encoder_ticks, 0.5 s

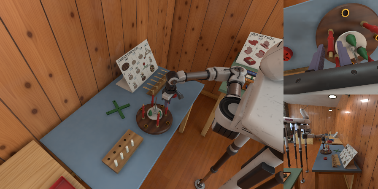R joints 87 92 -92 129 -90 87 42, 584 -144 156, 0 0 -100, 0 100 0, 28. Torso joints 666. Base. Camera 310 548 990, 40 -57 -72, -82 -58 0
3041,3090,1002,3518,1023,3042,2524,28,666,0,0,2048

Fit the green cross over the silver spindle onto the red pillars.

3041,3110,1059,3513,1074,3074,2525,46,665,0,0,2048
